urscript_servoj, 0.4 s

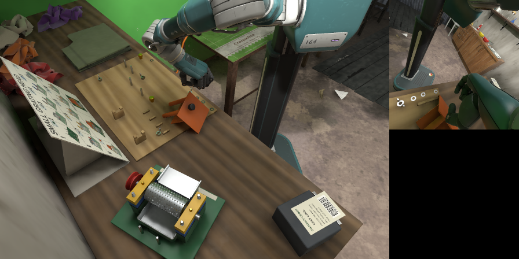R joints 121 24 103 126 55 85 -33, 137 -387 939, 1 2 -100, 19 98 2, 14, tips 17 27 107, 18 67 108, 6 44 74, -10 40 66, -22 39 59. Torso joints 668. Base. Camera 837 -439 1556, -64 4 -77, 8 100 -2
servoj([2.1119, 0.4145, 1.7931, 2.1965, 0.9602, 1.4782, -0.5791])
rq_move(218)
set_thumb([0.017, 0.027, 0.107])
set_index([0.018, 0.067, 0.108])
set_middle([0.006, 0.044, 0.074])
set_ring([-0.010, 0.040, 0.066])
set_little([-0.022, 0.039, 0.059])
set_torso([0.668])
set_base([0.000, 0.000, 0.0000])

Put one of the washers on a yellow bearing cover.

servoj([2.0005, 0.6181, 1.9637, 2.2060, 0.9320, 1.1249, -0.9494])
set_index([0.018, 0.068, 0.108])
set_little([-0.021, 0.039, 0.059])
set_base([0.000, 0.000, -0.0002])
